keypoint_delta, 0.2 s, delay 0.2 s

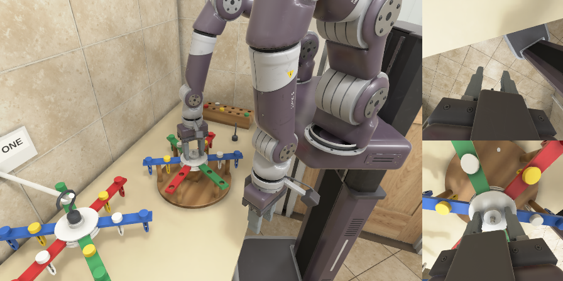R -57 537 705, 1 100 0, 88 0 47, 48. L 120 479 373, 1 100 1, 72 -1 70, 38. Base. Camera 1465, 0 56 83, 100 -1 0

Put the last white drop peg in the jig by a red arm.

R510456555513500508488500495 L500500500501500499501500499 B500500500
